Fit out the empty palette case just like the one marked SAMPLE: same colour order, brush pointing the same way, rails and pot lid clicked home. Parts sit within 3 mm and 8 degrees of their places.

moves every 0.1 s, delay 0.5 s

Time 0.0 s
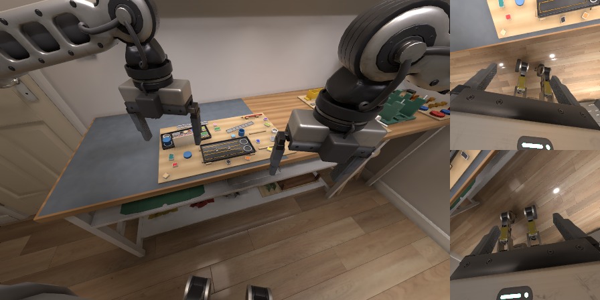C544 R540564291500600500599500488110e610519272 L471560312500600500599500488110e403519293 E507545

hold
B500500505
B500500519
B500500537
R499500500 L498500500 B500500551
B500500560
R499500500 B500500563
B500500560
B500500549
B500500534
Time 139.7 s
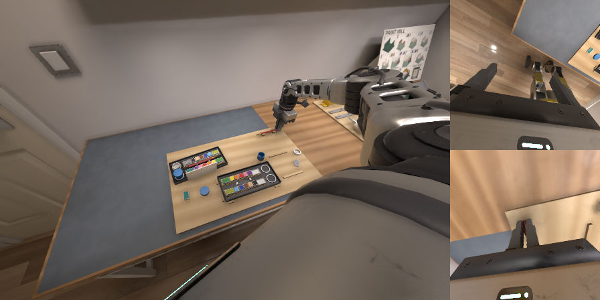C550 R569630392500600500532500405007e582544328 L402557245500600500583500555110e382524179 E466550

R499482498
R497477494
R493480486
R487487476
R483494466
R479498460
R477500457
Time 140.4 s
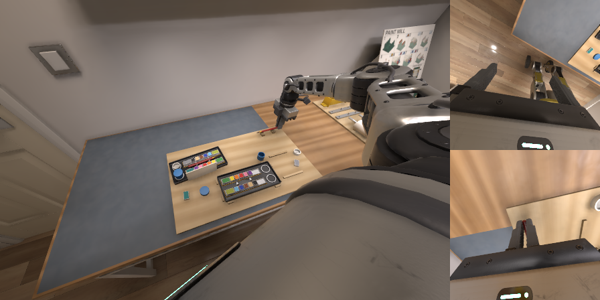C550 R569623391500600501532501405007e586540326 L402557244500600500583500555110e382524178 E466550

R477501456
R477503455
R477504455
R477505456499500500500
R477506456
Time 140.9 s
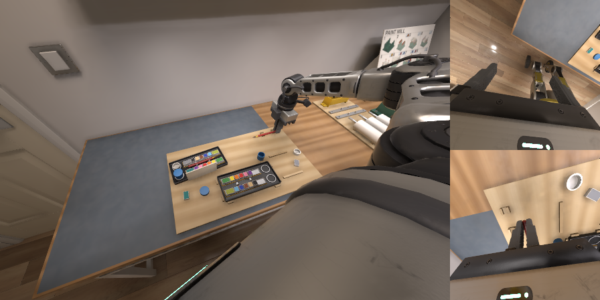C550 R559619373500600501532501405007e597535318 L402557245500600500583500555110e382524179 E466550

R477507456
R477508456
R477508457
R479507460
R484505469
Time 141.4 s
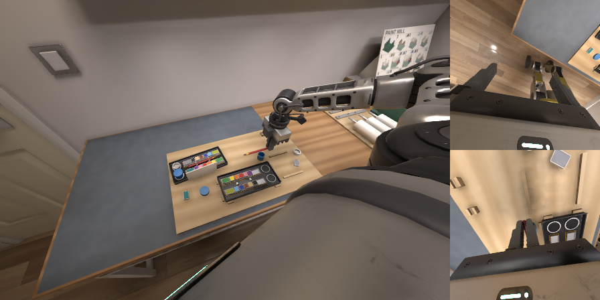C550 R546621349500600500532500405007e600534314 L402557245500600500583500555110e382524179 E466550

R489503478e493501507
R493502487e495500505
hold
hold
R500500500
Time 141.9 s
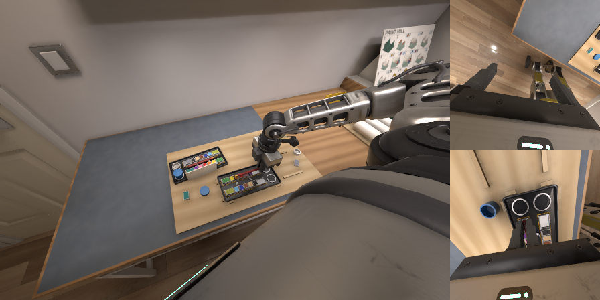C550 R535625328500600500532500405007e598538316 L402557245500600500583500555110e382524179 E466550

hold
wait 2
R500503500
R499506500
R499507500
R500506500
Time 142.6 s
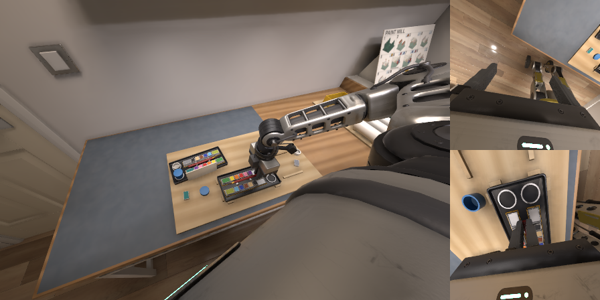C550 R531627324500600500533500406007e594539318 L400558243500600500583500556110e382525177 E466550

R500505500
R500504500
hold
R500501500
hold
hold
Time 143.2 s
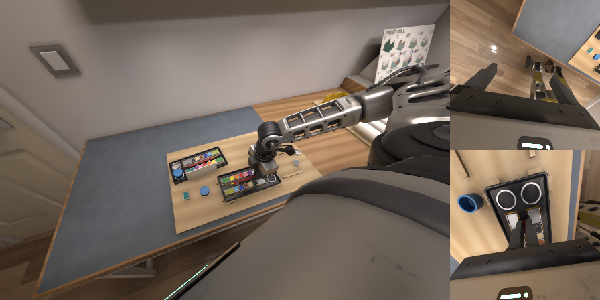C550 R530630324500600500533500406007e593540319 L400558243500600500583500556110e382525177 E466550

R500500500500500500510
R500500500500500500506
hold
hold
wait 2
R500497500
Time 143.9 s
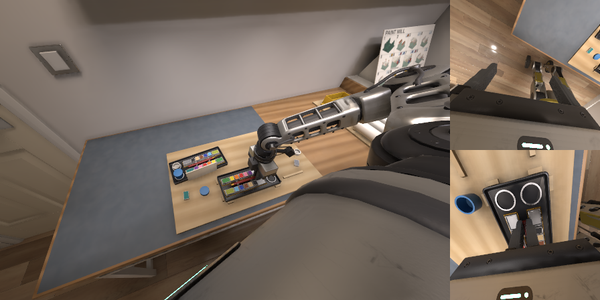C550 R530630324500600500533500406018e593540319 L400558243500600500583500556110e382525177 E466550

R500492500
R499483500500499500500
R498477500500496500515
R495480499500490500500
R491488498500485500500
R485495496500482500500
R478498495500481500500
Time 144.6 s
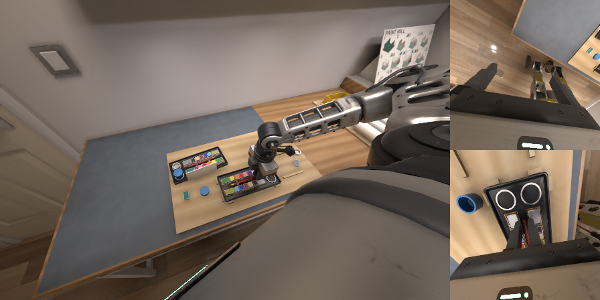C550 R530628324500600500533500406013e594539318 L400558243500600500583500556110e382525177 E466550

R471500494500481500500
R466500493500481500500
R461500491500480500500e461509523
R457501490500480500500
R456502490500481500500
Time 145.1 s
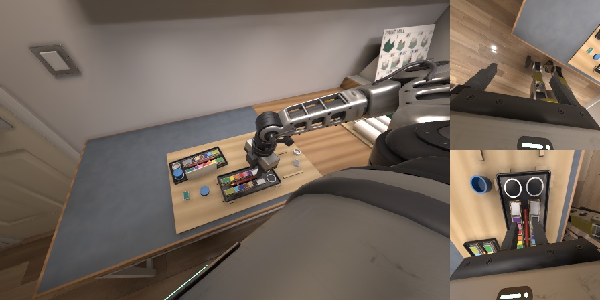C550 R525621323500600500555500416028e591540321 L400558243500600500583500556110e382525177 E466550

R455502490500481500500
R455503490500481500500
R455504490500481500500
R456504491500481500500
R458504491500481501500
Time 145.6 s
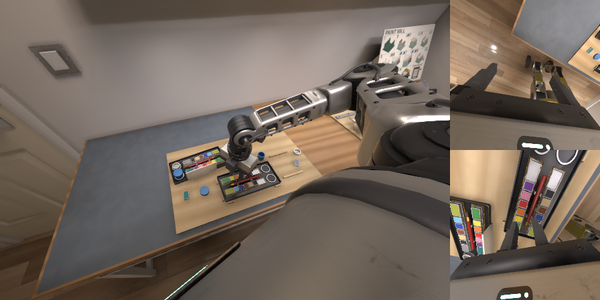C550 R507619319500600500581500441028e572544332 L402557244500600500583500555110e382524179 E466550

R462505491500481501500
R466505492500480500500
R473504494500480500500
R480503496500481501500
R487503497500483501500
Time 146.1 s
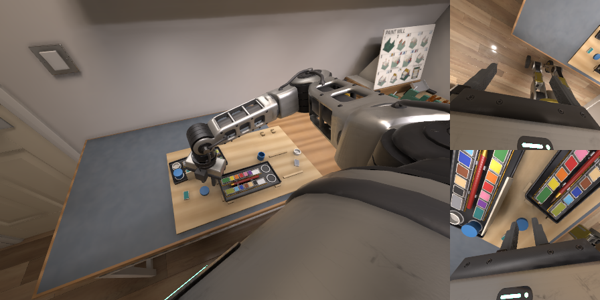C550 R483621314501600500596499473028e546549336 L402557245500600500583500555110e382524179 E466550

R491502498500486500500
R495501499500491500500
hold
R500500500500499500500
hold
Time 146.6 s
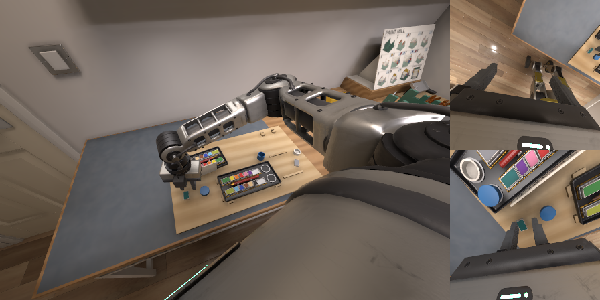C550 R468624311500600500600500509028e533550335 L402557245500600500584500555110e382524179 E466550

hold
hold
hold
R500506500
R500512499
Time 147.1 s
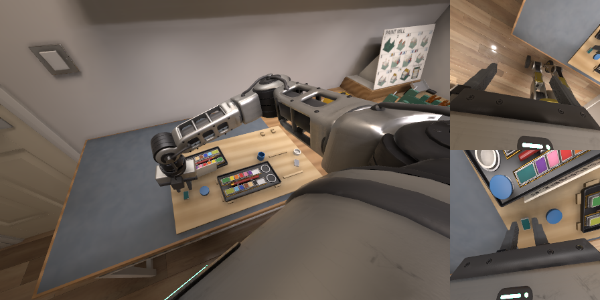C550 R466624310500600500598500521028e531550335 L402557245500600500583500555110e382524179 E466550

R501514499
R500511500
R500508500
R500505500
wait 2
R500500500500500500472
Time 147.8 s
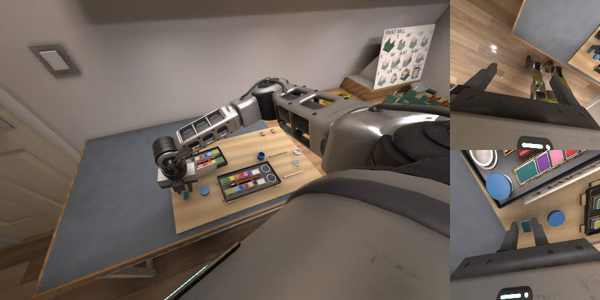C550 R466629310500600500598500521028e530552334 L402557244500600500583500555110e382524179 E466550

hold
hold
hold
hold
hold
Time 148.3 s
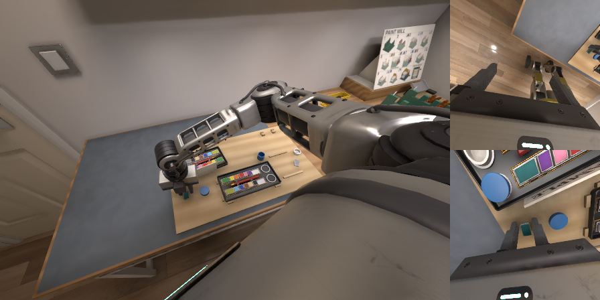C550 R466630310500600500598500521026e530553333 L402557245500600500583500555110e382524179 E466550

R500496500
R500491500
R501482500500502500500
R502475501500505500500e504486505
R506476502500510500500e508485506
R510482503500515500500
R518491506499518500500
R524497508499519500500
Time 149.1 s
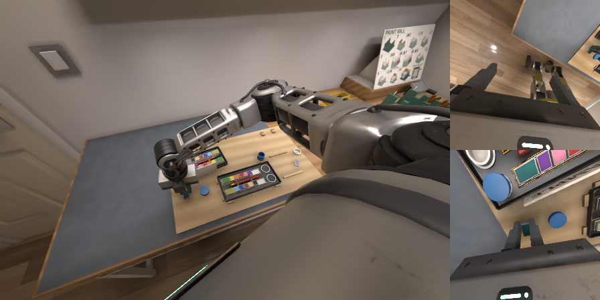C550 R466628310500600500598500520018e531551334 L402557244500600500583500555110e382524179 E466550

R531500510500519500500
R537501511500519500500
R541501513500519500500
R543501514500519500500
R544502514500519499500
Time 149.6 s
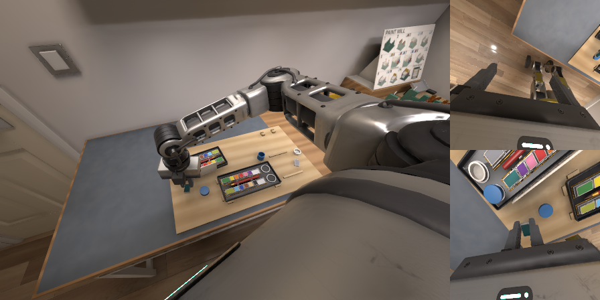C550 R472618312500600500600500496018e540547337 L402557244500600500583500555110e382524179 E466550

R544503514500519499500
R543504514500520500500
R543505514500520500500
R543506514500519499500
R543506514500519499500
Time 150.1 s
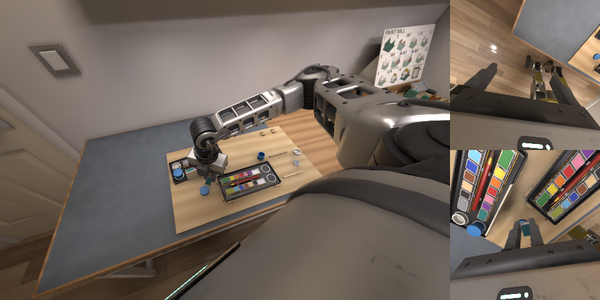C550 R493619318499600500592501461018e564545335 L402557245500600500583500555110e382524179 E466550

R540507512500519500500
R536506511500519500500
R530505510500519500500
R524504508500519500500
R516504505500517500500
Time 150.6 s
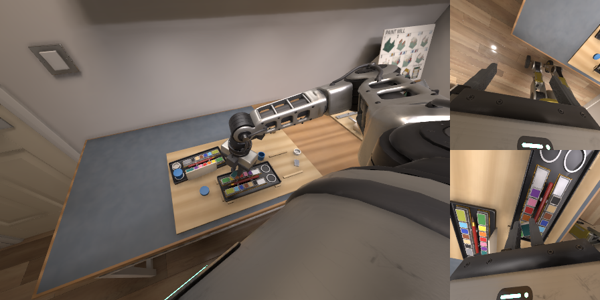C550 R517621326500600500571500430018e587541325 L402557245500600500583500555110e382524179 E466550

R510503503500514500500
R505501502500509499500
R502500501500504499500
R500500500500501500500
hold
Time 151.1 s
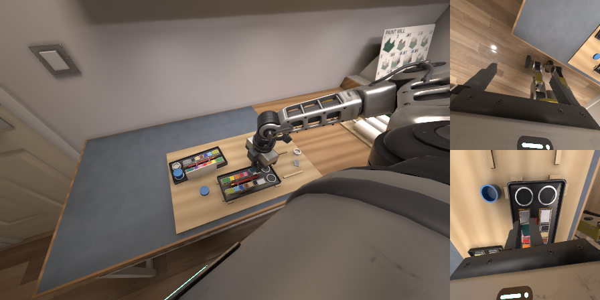C550 R534624331500600500542500409018e597537317 L402557245500600500583500555110e382524179 E466550

hold
hold
hold
R500504500
R500507500
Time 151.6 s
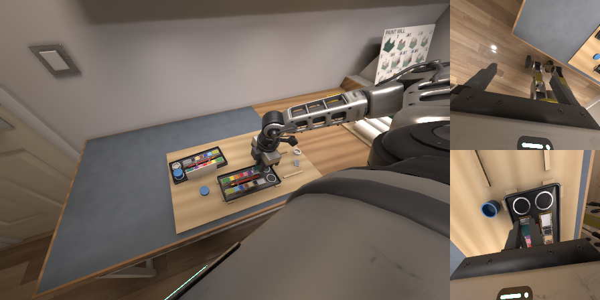C550 R535625331500600500532500405018e598537316 L402557245500600500583500555110e382524179 E466550

R500507500
R500506500
R500505500
R500504500
R500503500
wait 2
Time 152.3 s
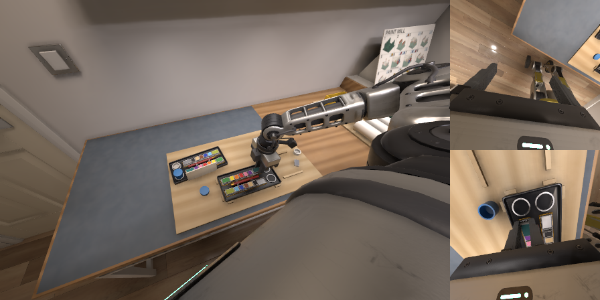C550 R535627331500600500532500405018e597538317 L402557244500600500583500555110e382524179 E466550

hold
R500500500500500500510
R500500500500500500506
hold
hold
hold
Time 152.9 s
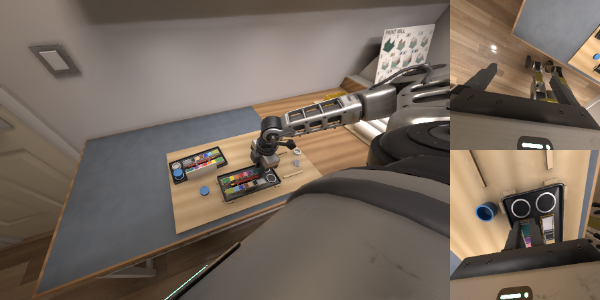C550 R535629331500600500532500405018e597538317 L402557245500600500583500555110e382524179 E466550

hold
R500496500
R500491500
R501484500500499500500
R502481501500497500504
R506485502500491500500
R512493504500486500500
R519498506500483500500
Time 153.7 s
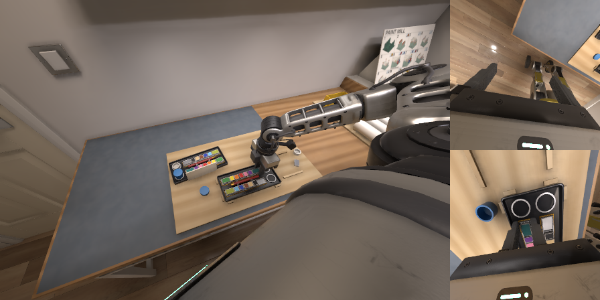C550 R535628331500600500532500405024e597538317 L402557245500600500583500555110e382524179 E466550

R525500509500482500500
R533501511500481500500
R539501512500481500500
R542502513500480500500
R542503514500480500500
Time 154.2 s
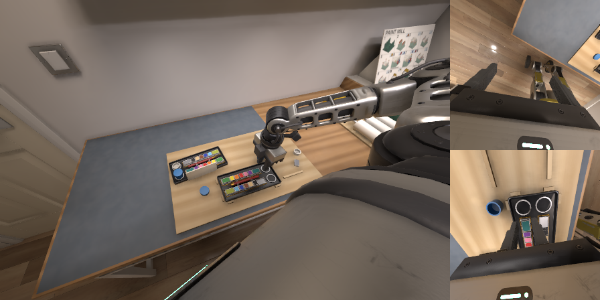C550 R539621332500600500546500411028e602534312 L402557245500600500583500555110e382524179 E466550

R541504513500480500500e510494484
R538504512500480500500e509498486
R531504510500481499500
R524504508500481499500
R517504505500483500500
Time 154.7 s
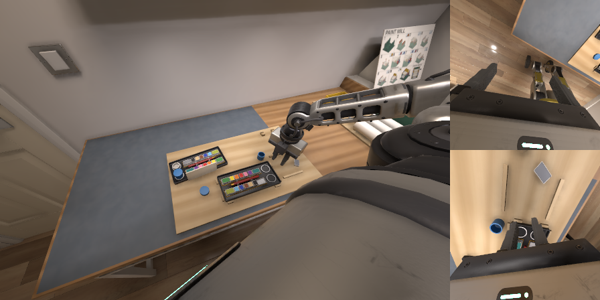C550 R559622339500600500574500433028e609528302 L402557244500600500583500555110e382524179 E466550

R511502504500487500500
R506501502500492500500
hold
hold
hold
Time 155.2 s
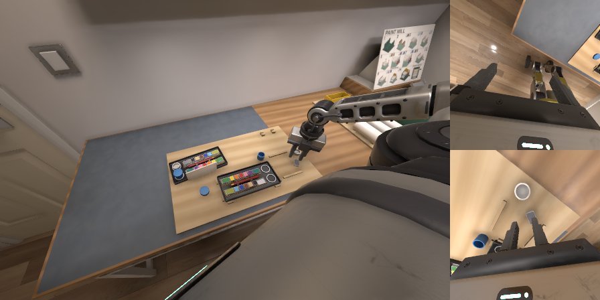C550 R576624344500600500593500463028e612527297 L402557245500600500583500555110e382524179 E466550

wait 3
R500506500
R500511499
R500513499
R500512500
R500508500
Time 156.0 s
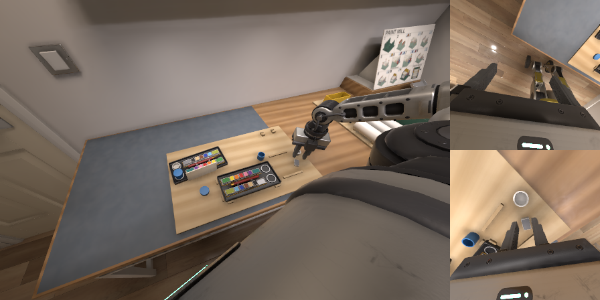C550 R578624344500600500596500473028e612527297 L402557245500600500583500555110e382524179 E466550

R500505500
hold
hold
R500500500500500500472
hold
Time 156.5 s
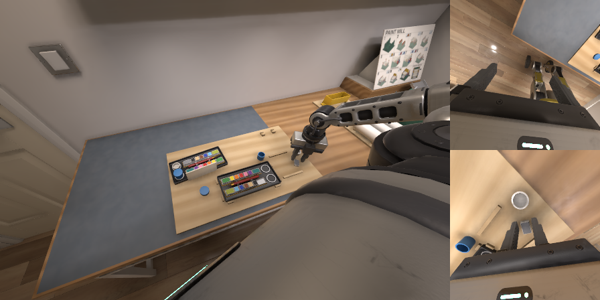C550 R578630344500600500596500473028e611528300 L402557245500600500583500555110e382524179 E466550

hold
hold
hold
hold
R500496500
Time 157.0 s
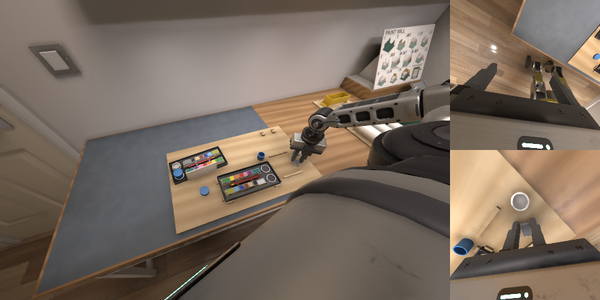C550 R578631344500600500596500473018e610528300 L402557244500600500583500555110e382524179 E466550

R500491500
R499482499500502500500
R497477499500504500500
R494480496500508500500
R490488493500513500500
R483494489500517500500
R476499485500519500500
R470501481500519500500
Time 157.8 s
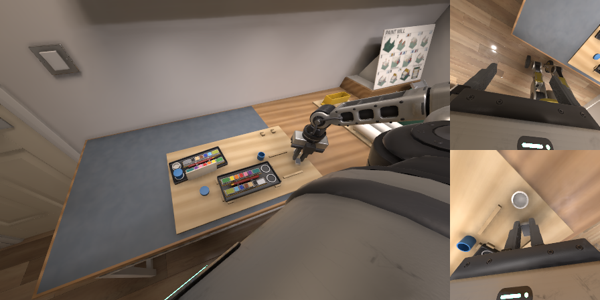C550 R578625344500600500596500471018e612526297 L402557245500600500583500555110e382524179 E466550

R465501479500519500500
R462502477500519500500
R462504476499520500500
R464506477499520500500
R466506479500520501500
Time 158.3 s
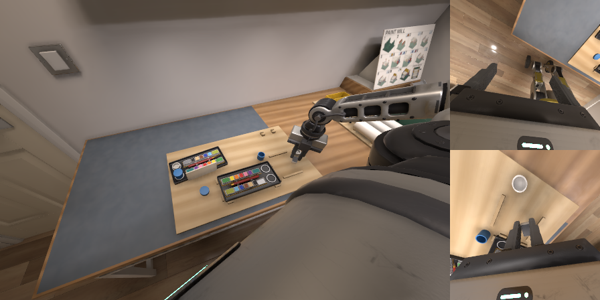C550 R569620338500600500584500445018e612526297 L402557244500600500583500555110e382524179 E466550

R471506482500520501500
R477505485500519500500
R484504489500516500500
R490503494500513500500
R495502497500508500500
